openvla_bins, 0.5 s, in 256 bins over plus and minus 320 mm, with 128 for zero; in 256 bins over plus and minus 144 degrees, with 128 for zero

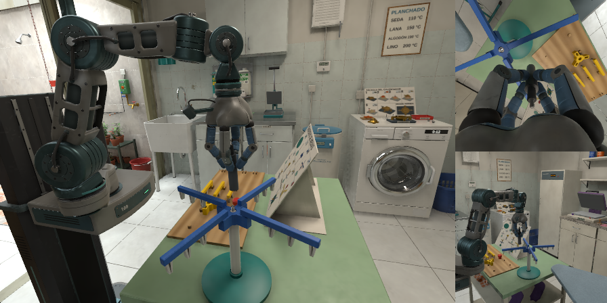R 10 26 557, 5 95 31, 26 -31 91, 18, tips 0 -18 156, 18 0 157, 0 19 157, -18 0 157. Base. Camera 471, -5 -95 -30

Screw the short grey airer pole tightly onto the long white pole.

127 127 97 127 96 118 4 128 128 128 128 128 128 128 128 128 128 128 128 128 128 128
